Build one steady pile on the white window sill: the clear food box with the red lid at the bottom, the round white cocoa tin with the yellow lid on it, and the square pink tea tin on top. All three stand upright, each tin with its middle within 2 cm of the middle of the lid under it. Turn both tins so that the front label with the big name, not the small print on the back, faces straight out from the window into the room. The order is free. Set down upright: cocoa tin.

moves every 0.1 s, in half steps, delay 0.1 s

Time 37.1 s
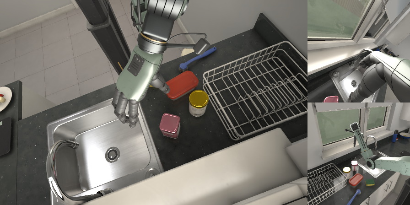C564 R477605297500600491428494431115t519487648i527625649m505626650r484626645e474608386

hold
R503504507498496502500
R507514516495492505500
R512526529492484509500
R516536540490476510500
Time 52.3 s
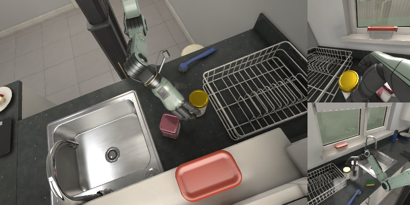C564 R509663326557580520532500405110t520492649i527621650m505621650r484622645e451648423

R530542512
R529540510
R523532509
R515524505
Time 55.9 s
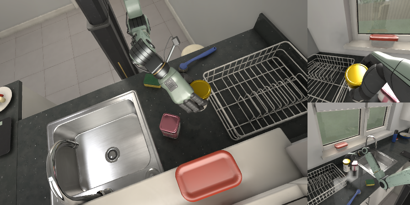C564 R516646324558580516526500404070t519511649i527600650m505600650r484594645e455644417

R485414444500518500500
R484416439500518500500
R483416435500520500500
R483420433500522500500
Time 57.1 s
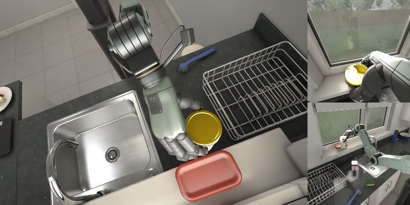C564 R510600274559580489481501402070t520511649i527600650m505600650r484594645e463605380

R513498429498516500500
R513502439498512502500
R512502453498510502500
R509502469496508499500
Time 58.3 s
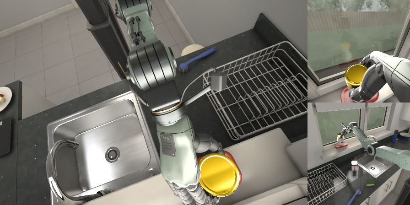C564 R514601253556580480468500405070t520511649i527600650m505600650r484594645e468585373

R497508504
R497508504
R498508502
R500506502
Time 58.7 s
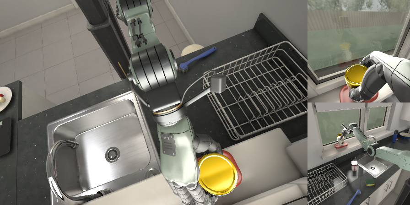C564 R514603253556581480468499405070t520511649i527600650m505600650r484594645e468586374

R500504502
R500504502
hold
R500504500
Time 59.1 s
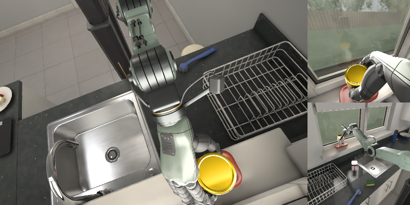C564 R514604253556580480468499405070t520511649i527600650m505600650r484594645e468587374

hold
R500498500500500500500
hold
hold
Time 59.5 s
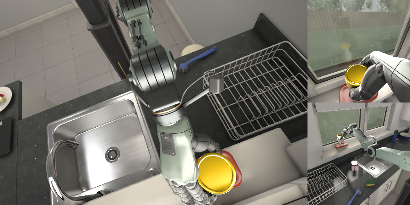C564 R514604253556580479468498405070t520511649i527600650m505600650r484594645e468587374

hold
hold
hold
R502500500t500519499i500490500m500493499
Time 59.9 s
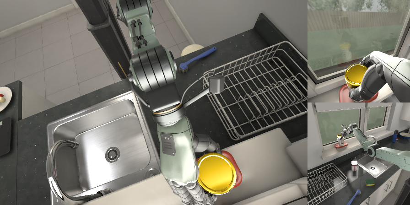C564 R514604253556580479468498405070t520511649i527600650m505600650r484594645e468587374

Rt500508500i500495500m500497500
Rt501500500i499500500m501500500
Rt500499500i500501500m500501500r500501500
hold
Rt501500500i500501500m500501500r500502500
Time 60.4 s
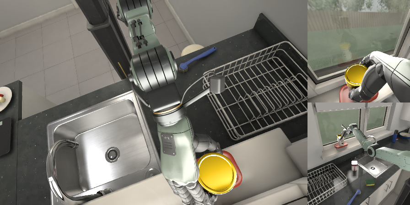C564 R514604253556580479467498405074t520508649i527601650m505601650r484594645e468587374

Rt500499500i500502500m500502500r500503500
Rt500495500i500506500m500507500r500507500
Rt500491500i500509500m500509500r500513500
Rt500490500i500511500m500511500r500517500
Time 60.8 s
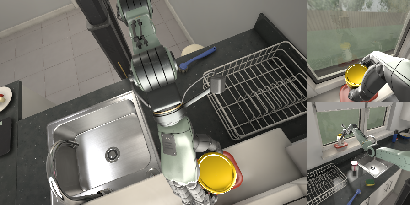C564 R514604253556580480468499405078t519507649i527604650m505604650r484598645e468587374

Rt500492500i500509500m500509500r500515500
hold
hold
hold
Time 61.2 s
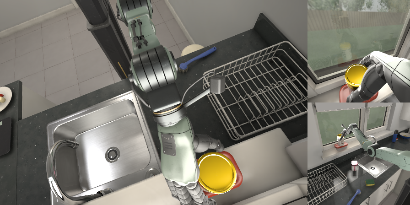C564 R514604253556580480468499405102t519496649i527616650m505616650r484617645e468587374

R489484506i500501500
R478468510t500499500m500501500r500501500
R465454513
R459446520
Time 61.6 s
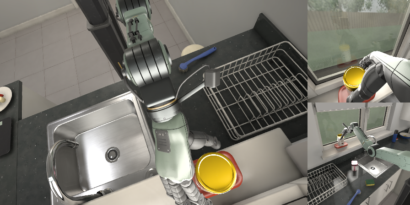C564 R511599254556580479467499405103t519495649i527617650m505617650r484618645e467588374

R460454537
R462468553
R466482564
R470494573502498500500
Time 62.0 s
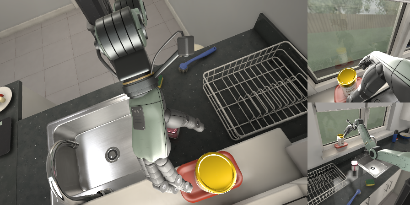C564 R501590263556580479467498406104t519494649i527617650m505617650r484618645e463593375

R471506578
R467524581
R464546582
R467570571
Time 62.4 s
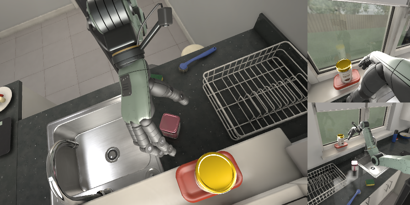C564 R493594283556580479467498406104t519494649i527617650m505617650r484618645e458613384

R472586555
R475598544
R474604535502500498500
R477604532
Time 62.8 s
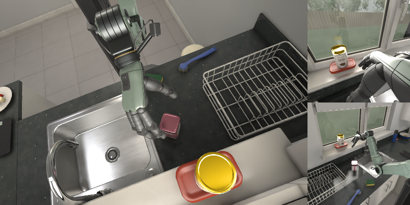C564 R488612293556580479467498406104t519494649i527617650m505617650r484618645e454626394

R477600532502500500500
R477600532
R477602532
R477602532502502498500
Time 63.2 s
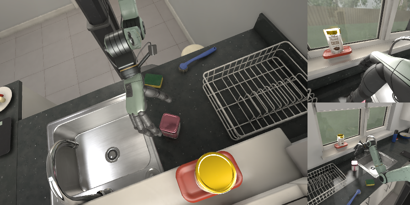C564 R482635300556580480467499406104t519494649i527617650m505617650r484618645e450640409

R477600532
R477592530
R480582528
R485562521
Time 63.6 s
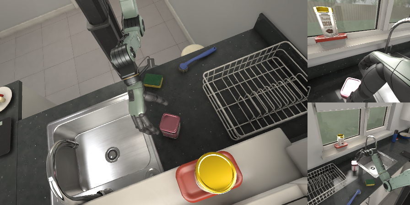C564 R477656307556580480466500406104t519494649i527617650m505617650r484618645e447649424

R491542512
R495522505
hold
hold
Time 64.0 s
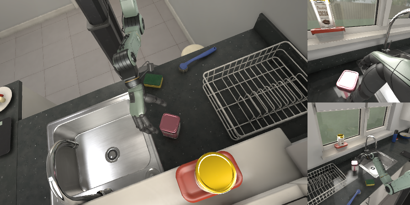C564 R476664309556580480466500406104t519494649i527617650m505617650r484618645e446652431

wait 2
R509510498
R517522495
R524534493
R531542490
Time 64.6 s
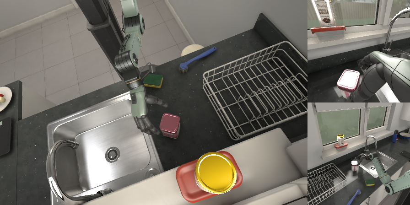C564 R478668308556580480466500406104t519494649i527617650m505617650r484618645e447652431

R533544490
R529540490
R522532492
R515522495
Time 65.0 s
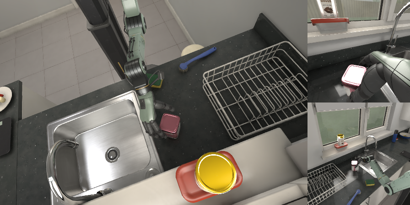C564 R484676306556580480466500406104t519494649i527617650m505617650r484618645e449651431

hold
R502502500
hold
Rt500503500i500497500m500497500r500497500
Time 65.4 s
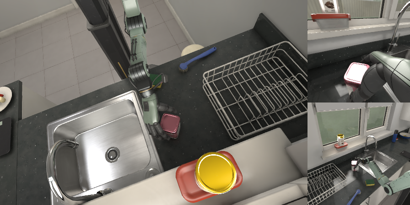C564 R486679305556580480466500406104t519494649i527617650m505617650r484618645e449651430

Rt500502500i500499500m500499500
Rt500507501i500496501m500498500
Rt500501500i500499500m500499500
Rt500502500i500498500
Rt500507501i500496500m500498500
Rt500498500i500501500m500500499
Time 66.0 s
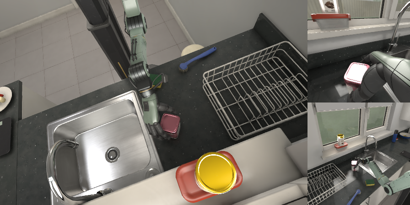C564 R486679305556580480466500406094t519500649i527613650m505615650r484615645e449651430

Rt500504500i500498500m500498500
Rt500495499i500500499r500499500
Rt500501499i500496499m500495500r500495500
Rt500503499i500494500m500493500r500492500
Rt500508499i500491500m500490500r500490500
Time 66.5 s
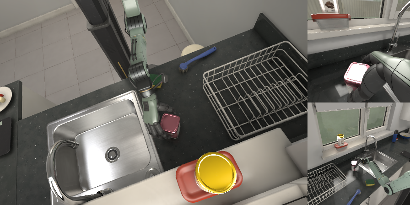C564 R486679305556580480466500406092t519500649i527611650m505612650r484614645e449651430

Rt500510500i500489500m500489500r500489500
Rt500511500i500489500m500489500r500489500
Rt500511500i500502500m500489500r500489500
Rt500502500i500499500m500501500r500495500
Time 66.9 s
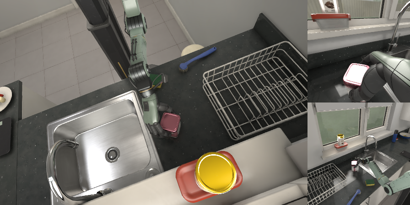C564 R486679305556580480466500406070t519510649i527599650m505599650r484598645e449651430

Rt500508500i500495500m500499499r500499500
Rt500515500i500490500m500497499r500498500
Rt500517499i500491499m500495499
Rt501518498i500490499m500494499
hold
